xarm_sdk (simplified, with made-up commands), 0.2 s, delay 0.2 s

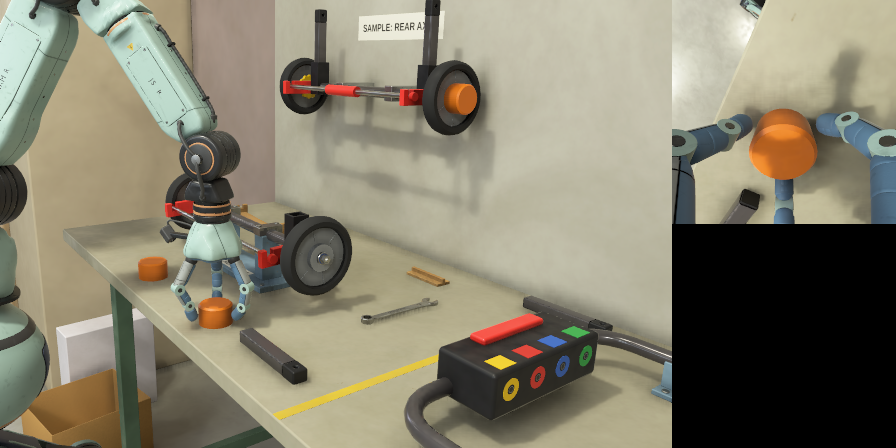R 262 -252 26, 0 -1 -100, 100 1 0, 64, tips 0 -39 146, 35 20 147, -35 20 146. Base. Camera -140 -1135 422, 57 78 -25, 81 -58 2
arm.set_servo_cartesian([261.8, -251.8, 25.6, -179.9, 0.4, 90.7])
arm.set_gripper_position(381)
arm.move_thumb(0.0, -39.1, 146.4)
arm.move_index(34.8, 19.8, 146.5)
arm.move_middle(-34.8, 20.4, 146.1)
base.move(0.0, 0.0, 0.0)

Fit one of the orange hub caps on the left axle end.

arm.set_gripper_position(300)
arm.move_thumb(0.0, -30.7, 146.4)
arm.move_index(28.4, 16.3, 146.5)
arm.move_middle(-29.5, 17.1, 146.1)
base.move(-0.1, 0.1, 0.0)
